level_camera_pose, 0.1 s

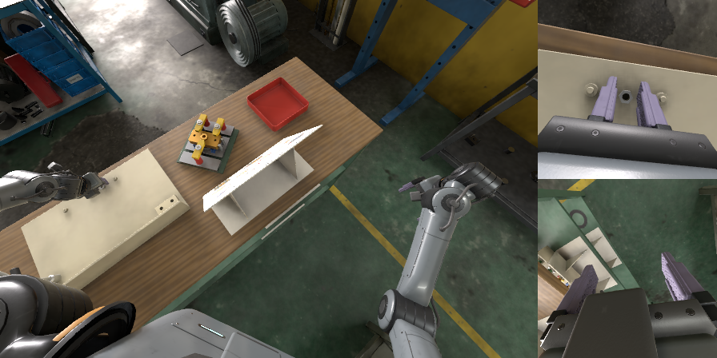R 475 650 168, 0 100 0, 36 0 -93, 94. L -662 749 267, -28 89 35, 79 0 62, 31. Base. Camera 776, 0 93 36, 100 0 0
R619662292500600500536500407094 L334687317472589535579500562031 B500500500

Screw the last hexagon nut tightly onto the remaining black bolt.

L334687317472589535579500562030
